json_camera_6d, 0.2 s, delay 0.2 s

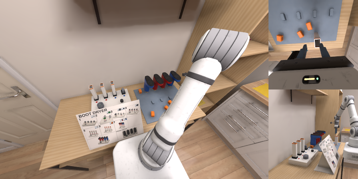R 401 44 747, -1 68 73, 95 -21 21, 45. Base. Head -17 47. Camera 792, 0 -68 -73
{"arm": {"position": [0.401, 0.044, 0.747], "rotation": [-0.298, -0.702, 0.647, 0.954, -0.213, 0.209], "gripper": 0.045}, "base": [0.000, 0.000, 0.000], "head": [-0.297, 0.821]}

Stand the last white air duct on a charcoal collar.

{"arm": {"position": [0.422, 0.069, 0.767], "rotation": [-0.298, -0.700, 0.649, 0.955, -0.217, 0.205], "gripper": 0.045}, "base": [0.000, 0.000, 0.000], "head": [-0.296, 0.821]}
